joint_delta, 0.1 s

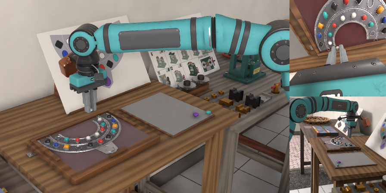R joints -16 27 69 0 84 37, 891 244 902, 0 -1 -100, 34 94 -1, 12. Camera 255 1126 1450, 40 -81 -43, -89 -45 1

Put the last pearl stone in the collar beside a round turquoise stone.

R461550428503520538488
